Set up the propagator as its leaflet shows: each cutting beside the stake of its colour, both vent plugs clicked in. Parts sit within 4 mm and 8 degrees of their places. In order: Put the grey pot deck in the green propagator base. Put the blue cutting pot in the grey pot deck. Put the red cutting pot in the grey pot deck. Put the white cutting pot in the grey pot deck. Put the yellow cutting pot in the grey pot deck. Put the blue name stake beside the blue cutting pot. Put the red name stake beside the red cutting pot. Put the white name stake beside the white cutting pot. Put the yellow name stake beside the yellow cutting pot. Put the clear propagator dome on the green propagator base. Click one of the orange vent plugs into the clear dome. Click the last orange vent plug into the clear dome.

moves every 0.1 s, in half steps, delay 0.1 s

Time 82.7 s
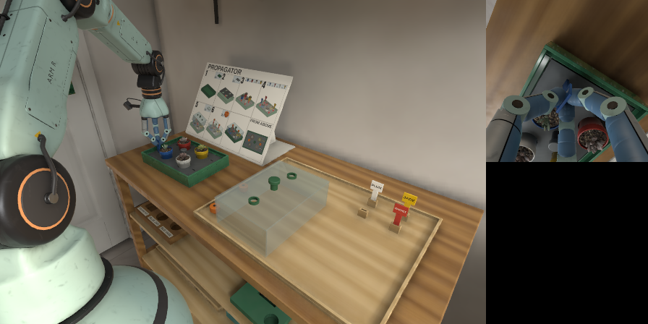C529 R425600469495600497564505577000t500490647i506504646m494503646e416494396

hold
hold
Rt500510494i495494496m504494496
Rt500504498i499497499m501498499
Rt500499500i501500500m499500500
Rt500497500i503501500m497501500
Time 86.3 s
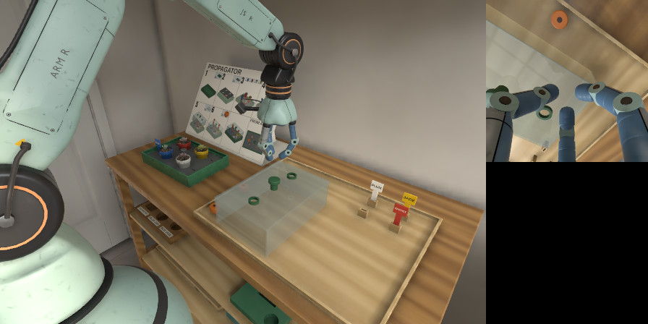C529 R520586412498600499568502574022t500481646i516509646m484509646e455482372

R590500447501502497500
R592500447
R589500446
R592500447499502498500
R592502447
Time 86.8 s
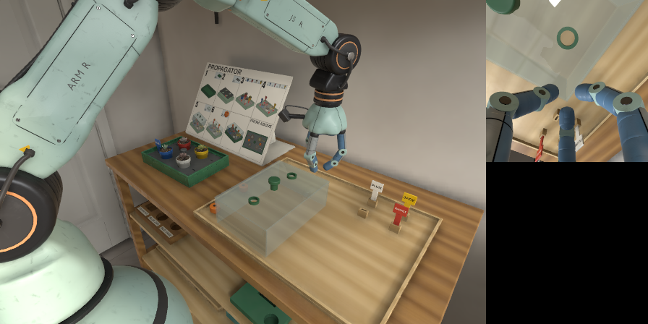C529 R548585395499600499569501573022t500481646i516509646m484509646e474490365

R590502447
R592502447501502497500
R593506446
R588510448
R579514453
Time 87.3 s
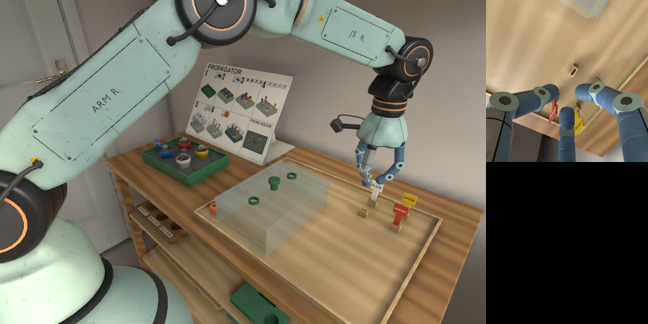C529 R573587380499600500570501572022t500481646i516509646m484509646e492505358

R565518460501500497500
R546522472
R528522484
R512514496
hold
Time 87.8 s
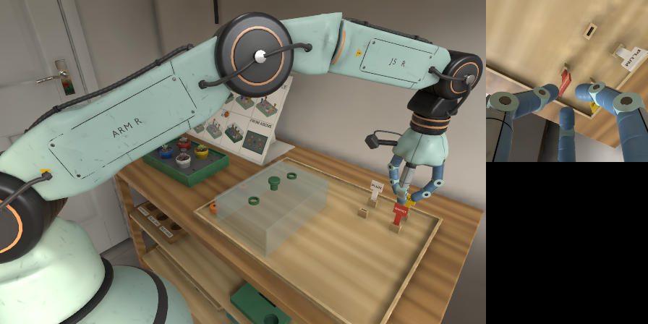C529 R584592373500600500570500572022t500481646i516509646m484509646e500517354

hold
hold
R500510500
R499522498500502500500
R499528498
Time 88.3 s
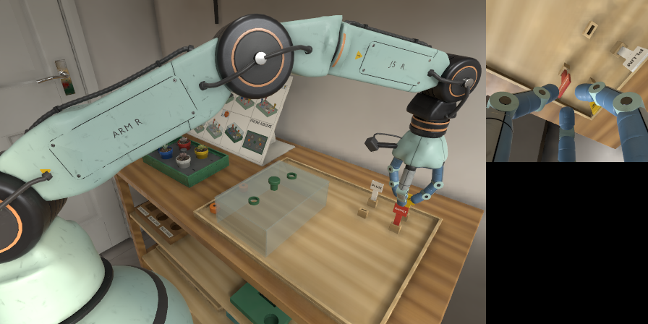C529 R584594373500600500570500571022t500481646i516509646m484509646e501518354

R500528500
R500524500
R500518500
R500510500
hold
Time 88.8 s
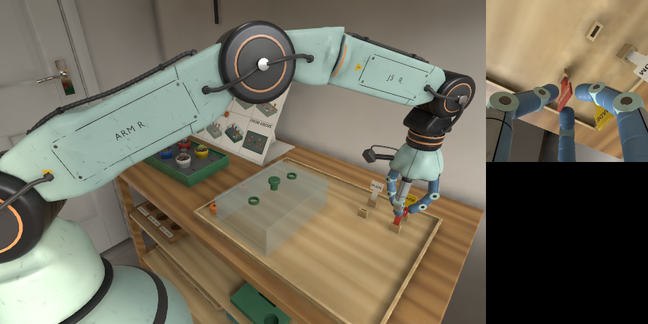C529 R584599373500600500570500571022t500481646i516509646m484509646e501519354

hold
Rt500505500i496498500m504498500
hold
Rt500505500m504498500
Rt500505500i496498500m504498500
Rt500505500i496498500m504498500
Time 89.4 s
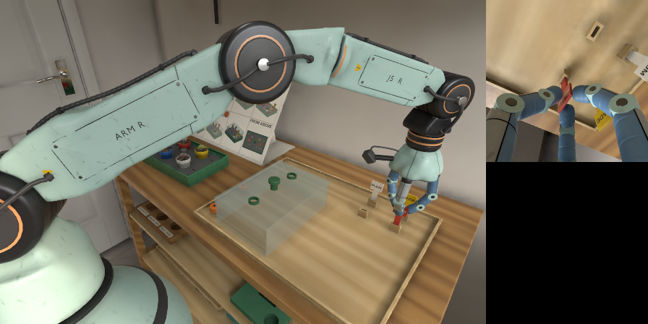C529 R584599373500600500570500571011t500487647i512507646m488507646e501519354

Rt500505500i496498500m504498500
Rt500501500i496497500m504497500
Rt500499500i500499500m504497500
Rt500504498i496497498m504497498
Rt500509496i492495495m508495495
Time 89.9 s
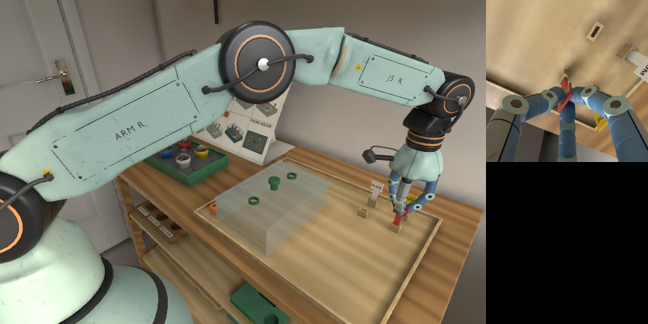C529 R584599373500600500570500571005t500489647i509506647m492505647e501519354

R500500500t500512494i488493492m510493492
R500492500i490493493
R500484500t500511495
R500478500
R500474500
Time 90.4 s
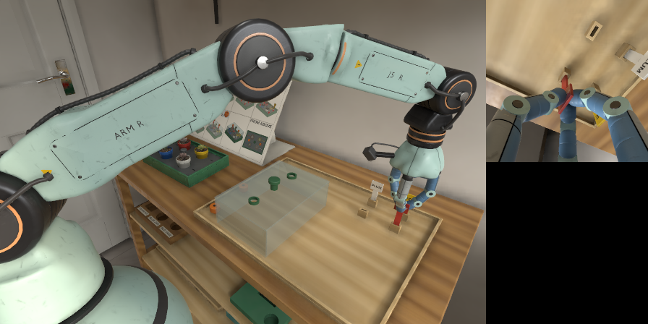C529 R584597373500600500570500571001t500491646i507505645m494505645e501518354

R500476500
R500482500
R500490500
Rt500511494i492492494m508492494
hold
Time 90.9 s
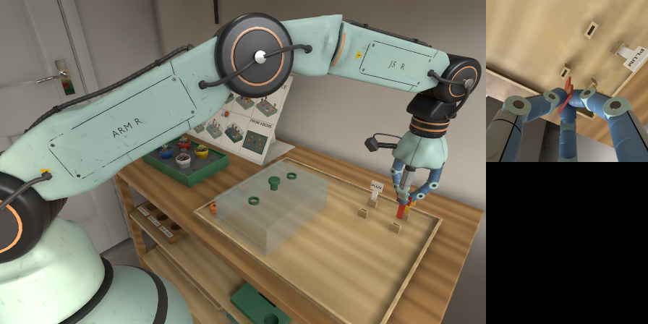C529 R584592373500600500570500571001t500491647i506505645m494505645e500517354

hold
R497478504
R491452509
R471438522
R449436537
R432448548i493492495
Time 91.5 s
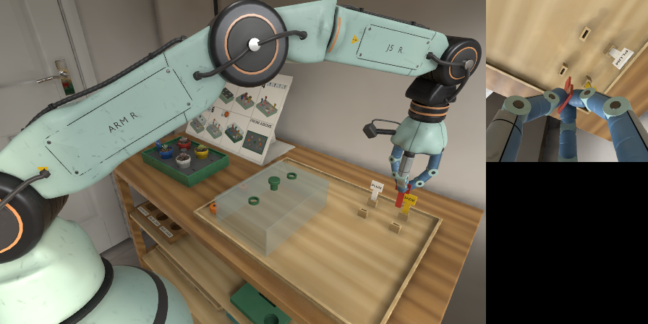C529 R581584375500600500570500571001t500491647i506505645m494505645e497511355

R424464554499500503500
R418478560t500510495i490493494m510493494
R416488561498498501500
R416494563498498501500
R417496562
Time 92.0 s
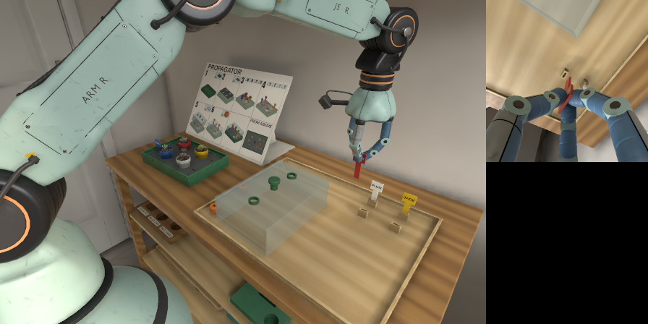C529 R560575391500600500570500572001t500491647i506505645m494505645e480494362

R416498561499500503500
R416500561497498504500
R418500560
R417500562
R415500561499500503500
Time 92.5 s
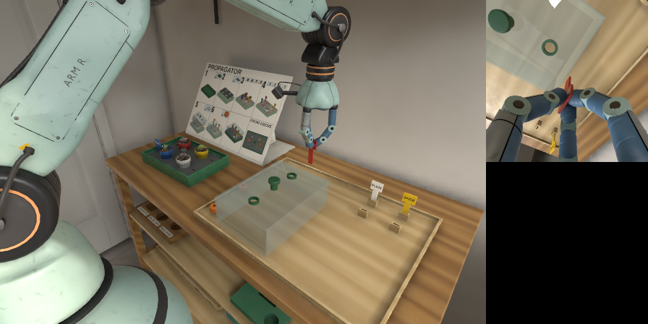C529 R537574408499600498569502572001t500491647i506505645m494505646e465486369

R416500561499498503500
R417500562
R417498562499500503500
R415500561
R418500560499498503500
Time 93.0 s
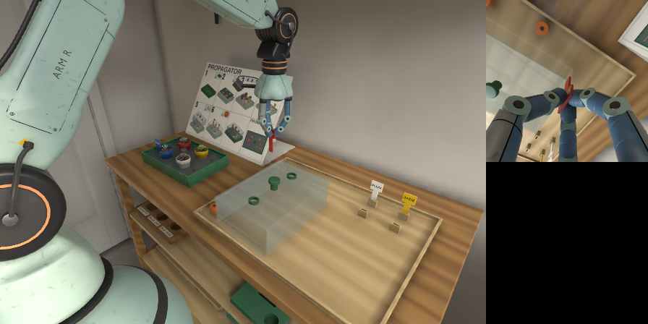C529 R512574427498600497568504573001t500491647i506505645m494505646e450483376

R416500561
R417500562499498503500
R417500562
R418500560
R416500561499498503500
